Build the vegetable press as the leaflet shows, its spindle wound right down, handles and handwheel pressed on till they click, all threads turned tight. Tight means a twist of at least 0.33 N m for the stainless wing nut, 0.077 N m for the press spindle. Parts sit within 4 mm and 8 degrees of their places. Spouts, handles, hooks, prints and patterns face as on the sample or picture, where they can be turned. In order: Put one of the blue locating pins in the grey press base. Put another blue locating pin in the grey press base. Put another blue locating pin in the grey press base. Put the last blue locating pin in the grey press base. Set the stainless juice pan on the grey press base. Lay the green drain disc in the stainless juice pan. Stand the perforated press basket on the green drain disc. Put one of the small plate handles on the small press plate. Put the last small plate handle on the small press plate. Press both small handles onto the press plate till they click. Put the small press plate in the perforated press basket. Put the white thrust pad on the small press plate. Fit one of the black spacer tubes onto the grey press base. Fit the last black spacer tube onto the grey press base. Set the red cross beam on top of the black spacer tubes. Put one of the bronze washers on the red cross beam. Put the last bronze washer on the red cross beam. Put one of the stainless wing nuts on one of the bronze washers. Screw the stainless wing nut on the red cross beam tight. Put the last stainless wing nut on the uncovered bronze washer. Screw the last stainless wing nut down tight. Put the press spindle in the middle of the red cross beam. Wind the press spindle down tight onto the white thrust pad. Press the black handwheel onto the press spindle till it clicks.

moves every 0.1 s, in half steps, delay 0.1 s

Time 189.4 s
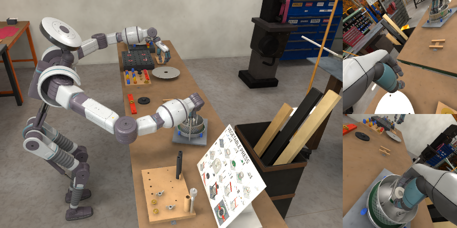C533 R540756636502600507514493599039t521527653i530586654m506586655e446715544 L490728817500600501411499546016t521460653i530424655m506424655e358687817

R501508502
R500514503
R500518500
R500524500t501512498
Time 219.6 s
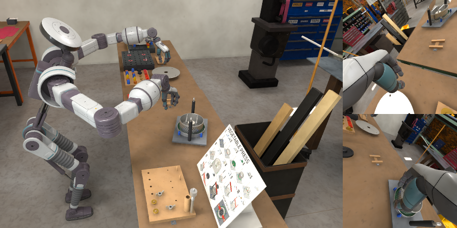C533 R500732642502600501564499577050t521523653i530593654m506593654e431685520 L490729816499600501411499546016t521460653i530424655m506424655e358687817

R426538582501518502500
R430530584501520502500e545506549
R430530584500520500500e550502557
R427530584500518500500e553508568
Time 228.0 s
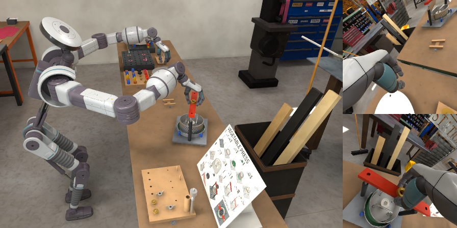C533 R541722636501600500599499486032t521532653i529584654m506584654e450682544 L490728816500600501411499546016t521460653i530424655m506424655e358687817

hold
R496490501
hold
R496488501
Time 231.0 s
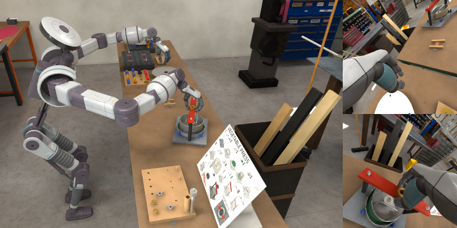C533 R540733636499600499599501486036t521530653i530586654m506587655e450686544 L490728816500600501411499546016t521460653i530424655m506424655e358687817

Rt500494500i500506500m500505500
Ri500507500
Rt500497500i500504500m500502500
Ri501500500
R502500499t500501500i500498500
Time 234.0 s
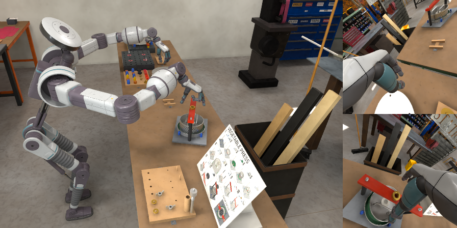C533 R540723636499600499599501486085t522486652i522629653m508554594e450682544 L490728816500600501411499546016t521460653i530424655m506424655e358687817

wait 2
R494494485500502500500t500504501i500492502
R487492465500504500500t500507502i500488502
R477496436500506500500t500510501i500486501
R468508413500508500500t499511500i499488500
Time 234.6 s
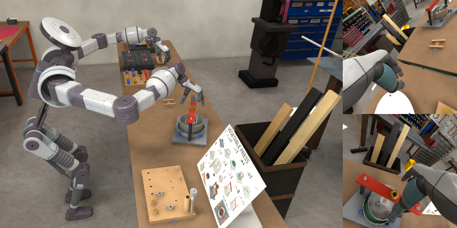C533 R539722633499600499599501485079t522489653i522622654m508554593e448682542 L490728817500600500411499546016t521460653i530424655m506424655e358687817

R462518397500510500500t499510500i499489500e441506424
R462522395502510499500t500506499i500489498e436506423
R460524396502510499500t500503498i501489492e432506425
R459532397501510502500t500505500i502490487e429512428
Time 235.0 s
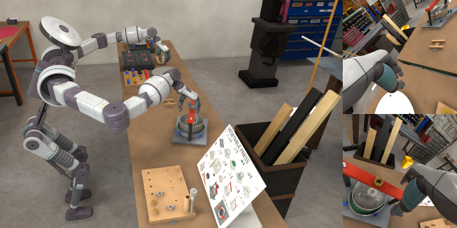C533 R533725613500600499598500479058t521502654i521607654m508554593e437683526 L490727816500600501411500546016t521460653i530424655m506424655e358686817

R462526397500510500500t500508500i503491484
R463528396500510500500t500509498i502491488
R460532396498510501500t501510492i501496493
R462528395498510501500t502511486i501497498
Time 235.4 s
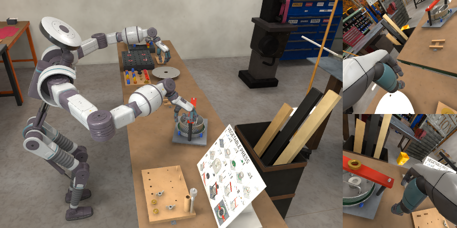C533 R525732591500600500596500472044t521509653i524592637m508554593e422686512 L490728817500600500411499546016t521460653i530424655m506424655e358687817

R460530396500510500500t502511482i500498500
R462530397500510500500t501510487
R462530397500510500500t499503500i500497499
R462528397500510500500t500507502i501490497m500500497
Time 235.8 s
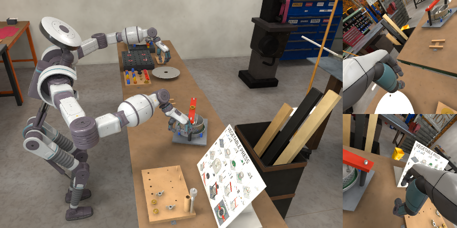C533 R517738569500600500594500465028t524524635i525589635m508554593e406687500 L490728816500600500411500546016t521460653i530424655m506424655e358687817

R460530396500510500500t501499498i500499500m501500500
R460528396499510498500t501501495i500502501m500500501
R460530396499510498500t501499496
R462528397500510500500t500502499e424500476
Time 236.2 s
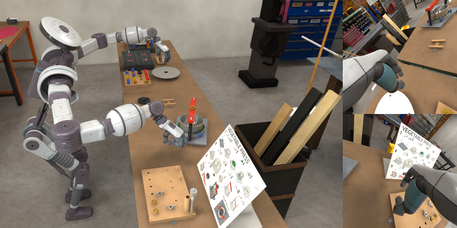C533 R509744547501600500591499458024t524526635i525586635m509554592e389687493 L490728816500600500411500546016t521460653i530424655m506424655e358687817

R462530397500510500500e426502479
R463530396499510498500e428498482
R463528396499510498500e434494486
R460532396500510500500e439496490
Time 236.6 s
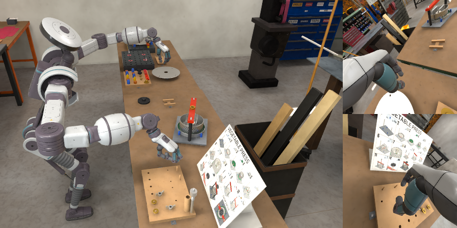C533 R502750525501600499588498452023t524528634i525588635m508554593e373686488 L490728817500600501411500546016t521460653i530424655m506424655e358687817

R460534398500510500500e443496492
R462532397499510498500e447496494
R462532397499508498500e448492495
R462538397499510498500e453496496
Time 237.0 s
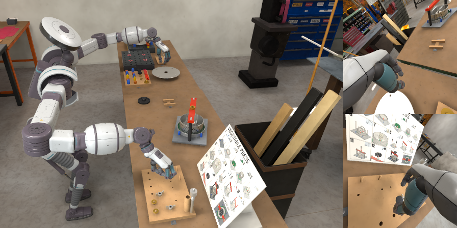C533 R494757504502600499584498446023t524528634i525588635m508554593e361685486 L490728816500600501411500546016t521460653i530424655m506424655e358687817

R465536405500510497500
R469538414499508498500
R477536436500506500500
R486528463
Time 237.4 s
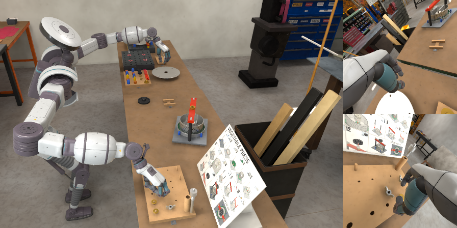C533 R487765483502600499580498440023t524528634i525588635m508554593e353684485 L490728816500600501411499546016t521460653i530424655m506424655e358687817

R494516485
hold
hold
R500500500
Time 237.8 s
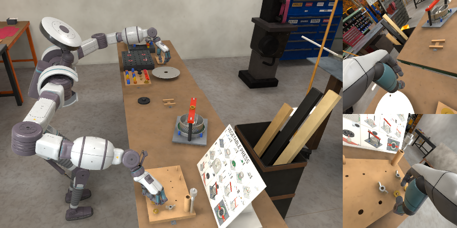C533 R486769478502600500579498439023t524528634i525588635m508554593e352684485 L490728817500600501411499546016t521460653i530424655m506424655e358687817

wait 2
R501510502
R501518502497502500500
R501522502
R501518502t500502500i500498500
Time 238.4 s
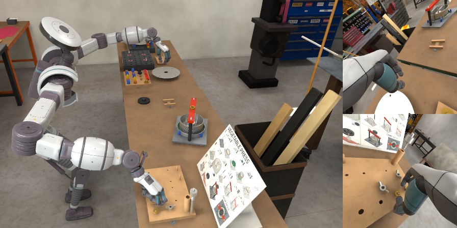C533 R486771478503600499579497439023t524528634i525588635m508554593e352684485 L490728816500600501411499546016t521460653i530424655m506424655e358687817

R500512500t500505500i500495500
hold
Ri500495500
Rt500502500i501495500
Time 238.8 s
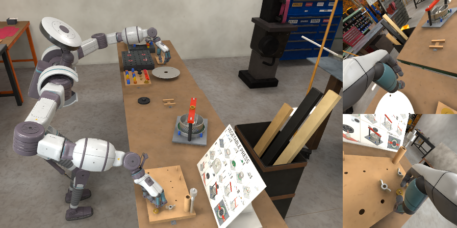C533 R486773478503600498579497439017t524532634i525584635m508554593e353684485 L490728816500600501411499546016t521460653i530424655m506424655e358687817

Ri501495500
Rt500502500i501495500
Rt500503500i500495500
Rt500504499i500495500
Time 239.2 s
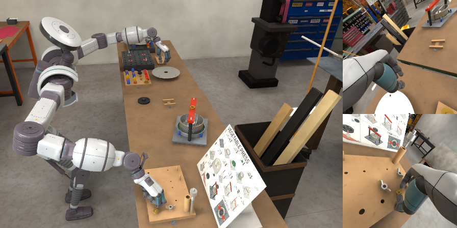C533 R486773478503600498579497439012t524534634i526578635m508554593e353684485 L490728816500600501411499546016t521460653i530424655m506424655e358687817

Ri500495500
Rt500500499i500498499m500500499
Rt500503498i501495497m500500497
Rt501507497i502493496m500499496
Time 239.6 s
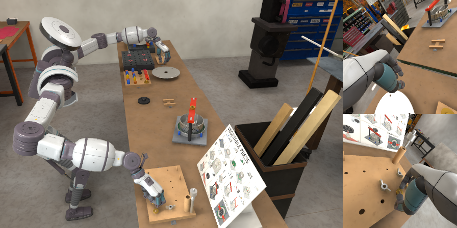C533 R486773478503600498579497439009t524536634i526576636m508554593e353684485 L490728817500600501411499546016t521460653i530424655m506424655e358687817

Rt501508497m500500496
R500494500t501509497i502491496m500500496e497508500
R500484500i501491496m501500496
R500470500m501500496
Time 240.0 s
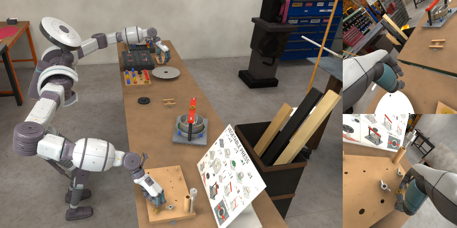C533 R486773478503600498579497439009t524536634i527575636m508554588e353684485 L490728817500600501411499546016t521460653i530424655m506424655e358687817

R502460503t501510496m500500496
R507438517
R513422535501498502500m500500496
R519420558e510502500
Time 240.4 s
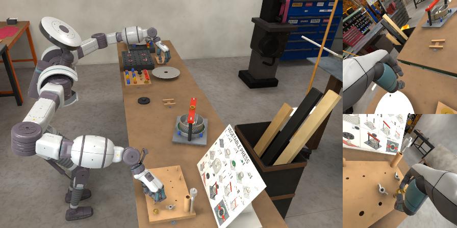C533 R486764480503600498579497438009t524536634i527575636m509554584e351684485 L490728816500600501411499546016t521460653i530424655m506424655e358687817

R525428573500496500500e523508501
R531438588m500501498e533506501
R533450595500496500500e547504504
R536460599500496500500e555504505
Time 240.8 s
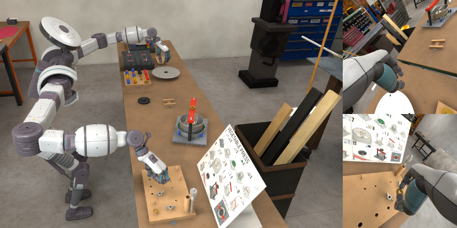C533 R490749494503600498580497440009t524536634i527575636m509554580e355684485 L490728816500600501411499546016t521460653i530424655m506424655e358687817

R536468602501496502500e558506506
R537470604501496502500
R536478602500496500500
R536482602500494500500
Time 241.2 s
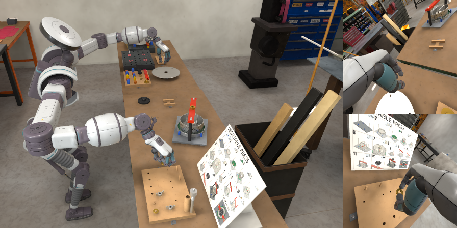C533 R497741515503600499582497443010t524536634i527575636m509555579e366685487 L490728816500600501411499546016t521460653i530424655m506424655e358687817

R535482605
R535482605500496500500
R537484604500496500500
R535484605501494502500
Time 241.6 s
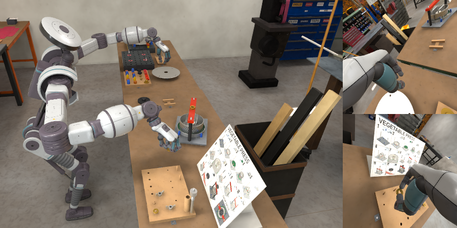C533 R504737537503600498584496445010t524536634i527575636m509555579e382686490 L490728816500600501411499546016t521460653i530424655m506424655e358687817

R536482607
R536482607500496500500
R538482605500496500500e588500541
R537482604500494500500e583498544
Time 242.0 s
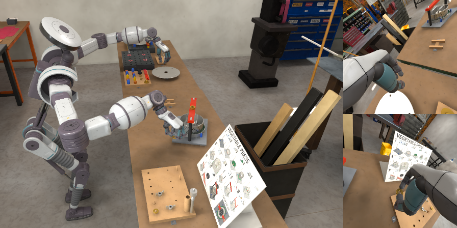C533 R511733559503600499585497448010t524536634i527575636m509555579e400688497 L490728816500600501411499546016t521460653i530424655m506424655e358687817

R537480604e585494550
R534484603500496500500
R535482605499496498500
R536484607499494498500
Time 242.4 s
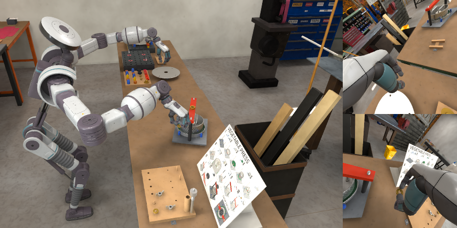C533 R518730581503600499587497451010t524536634i527575636m509555579e417687508 L490728816500600501411499546016t521460653i530424655m506424655e358687817

R538482605e576494566
R535482605500496500500e574488570
R535482605500496500500
R535486605500494500500
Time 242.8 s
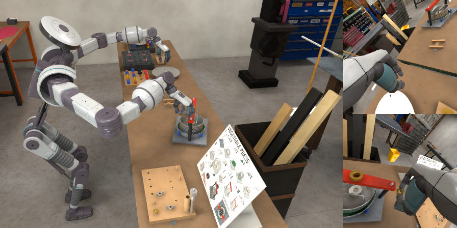C533 R526726604503600499588496453010t524536634i527575636m509555579e433685522 L490727816500600501411500546016t521460653i530424655m506424655e358686817

R538480605
R535482605502496499500e559492580
R535486605500496500500e557484587
R535488605499494498500
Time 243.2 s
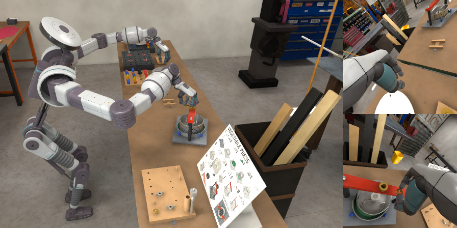C533 R533723626503600499590497456010t524536634i527575636m509555579e447685540 L490728816500600501411499546016t521460653i530424655m506424655e358687817

R536490607
R535502605499496498500
R537506604502496499500e540498594
R533520595502496499500e531500581
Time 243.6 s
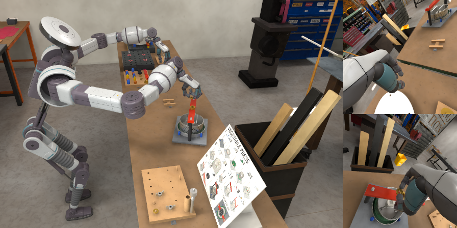C533 R540721648503600498591497459010t524536634i527575636m509555579e457683560 L490728816500600501411499546016t521460653i530424655m506424655e358687817

R527532579500496497500
R515540548
R507534520
R501524502
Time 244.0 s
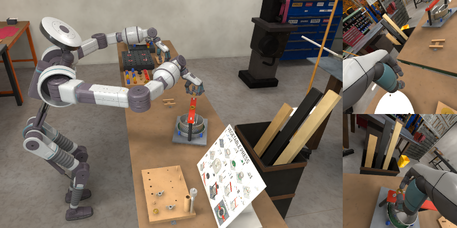C533 R545726665503600498592496461010t524536634i527575636m509555579e463685575 L490728817500600501411499546016t521460653i530424655m506424655e358687817

hold
hold
R500500500
hold
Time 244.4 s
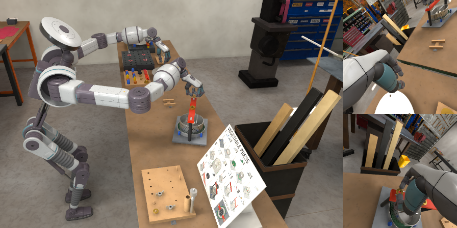C533 R545729665504600499592496461010t524536634i527575636m509555579e463686575 L490728816500600501411499546016t521460653i530424655m506424655e358687817

hold
R500506497503500500500
R500510497506500501500
R499508498
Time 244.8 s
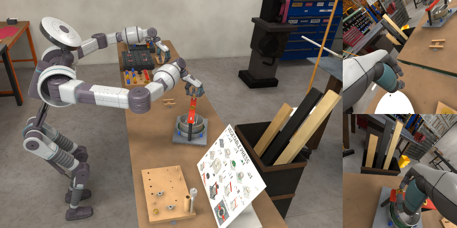C533 R545730665504600499592496461010t524536634i527575636m509555579e463687575 L490728817500600501411499546016t521460653i530424655m506424655e358687817

R500506500
R498508501
R500512500
R500512500
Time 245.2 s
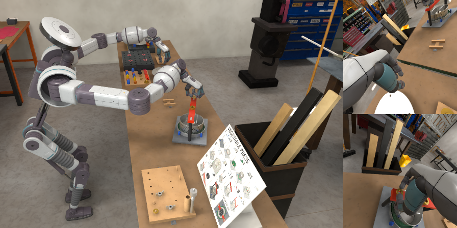C533 R545731665503600501592497461010t524536634i527575636m509555579e462688574 L490728816500600501411499546016t521460653i530424655m506424655e358687817

R500512500
R500508500
hold
hold
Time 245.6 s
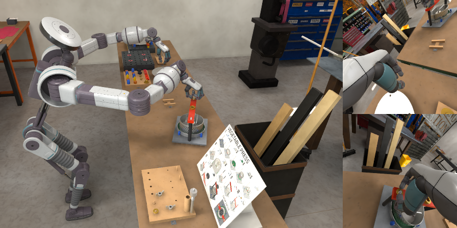C533 R545734665503600501592497461010t524536634i527575636m509555579e462689574 L490728816500600501411499546016t521460653i530424655m506424655e358687817

hold
R500502500t501505498i501495498
Rt500501500i500499500
Rt500499500i500501500
hold
Rt500498500i500502500
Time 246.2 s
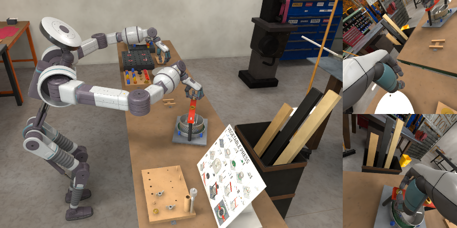C533 R545734665503600501592497461010t524535634i527575636m509555579e462689574 L490728816500600501411499546016t521460653i530424655m506424655e358687817

Rt500497500i499506500m500499505
Rt500494500i499509499m500500507
Rt500494500i499509499m500500507
Rt500497500m500500508
